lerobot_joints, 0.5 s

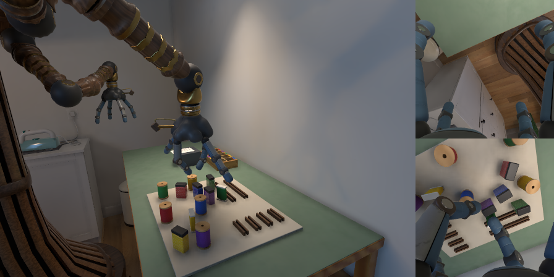R joints 106 93 -123 112 86 -54 4, 368 -642 154, 7 11 -99, 100 2 8, 24, tips 0 -22 178, 146 0 158, 0 22 179, -146 0 158. L joints -85 57 95 137 -63 -110 41, 447 139 253, 0 0 -100, 0 -100 0, 195, tips 0 110 179, 110 0 179, 0 -110 179, -110 0 179. Torso joints 457. Base. Camera -55 -1157 409, 67 70 -24, 71 -70 -5
{"right_j1.pos": 105.5, "right_j2.pos": 93.2, "right_j3.pos": -122.6, "right_j4.pos": 112.4, "right_j5.pos": 86.0, "right_j6.pos": -53.7, "right_j7.pos": 3.8, "right_grip.pos": 12, "right_thumb_x.pos": 0.0, "right_thumb_y.pos": -22.1, "right_thumb_z.pos": 178.5, "right_index_x.pos": 145.6, "right_index_y.pos": 0.1, "right_index_z.pos": 157.8, "right_middle_x.pos": -0.2, "right_middle_y.pos": 21.9, "right_middle_z.pos": 179.4, "right_ring_x.pos": -145.7, "right_ring_y.pos": 0.0, "right_ring_z.pos": 157.9, "left_j1.pos": -84.5, "left_j2.pos": 57.4, "left_j3.pos": 94.8, "left_j4.pos": 136.6, "left_j5.pos": -63.3, "left_j6.pos": -110.1, "left_j7.pos": 41.4, "left_grip.pos": 100, "left_thumb_x.pos": 0.0, "left_thumb_y.pos": 109.7, "left_thumb_z.pos": 178.9, "left_index_x.pos": 109.8, "left_index_y.pos": 0.0, "left_index_z.pos": 178.8, "left_middle_x.pos": 0.0, "left_middle_y.pos": -109.8, "left_middle_z.pos": 178.8, "left_ring_x.pos": -109.8, "left_ring_y.pos": 0.0, "left_ring_z.pos": 178.8, "t1.pos": 457.4, "forward.pos": 0.0, "left.pos": 0.0, "turn_left.pos": 0.0}

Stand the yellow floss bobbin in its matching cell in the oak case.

{"right_j1.pos": 106.7, "right_j2.pos": 101.0, "right_j3.pos": -130.8, "right_j4.pos": 108.2, "right_j5.pos": 100.0, "right_j6.pos": -43.7, "right_j7.pos": 10.0, "right_grip.pos": 12, "right_thumb_x.pos": 0.0, "right_thumb_y.pos": -22.1, "right_thumb_z.pos": 178.5, "right_index_x.pos": 145.2, "right_index_y.pos": 0.2, "right_index_z.pos": 158.3, "right_middle_x.pos": -0.2, "right_middle_y.pos": 22.5, "right_middle_z.pos": 179.5, "right_ring_x.pos": -145.9, "right_ring_y.pos": 0.0, "right_ring_z.pos": 157.9, "left_j1.pos": -84.4, "left_j2.pos": 57.6, "left_j3.pos": 94.6, "left_j4.pos": 136.6, "left_j5.pos": -63.6, "left_j6.pos": -110.1, "left_j7.pos": 41.2, "left_grip.pos": 100, "left_thumb_x.pos": 0.0, "left_thumb_y.pos": 109.7, "left_thumb_z.pos": 178.9, "left_index_x.pos": 109.8, "left_index_y.pos": 0.0, "left_index_z.pos": 178.8, "left_middle_x.pos": 0.0, "left_middle_y.pos": -109.8, "left_middle_z.pos": 178.8, "left_ring_x.pos": -109.8, "left_ring_y.pos": 0.0, "left_ring_z.pos": 178.8, "t1.pos": 455.7, "forward.pos": 0.1, "left.pos": -0.1, "turn_left.pos": 0.0}
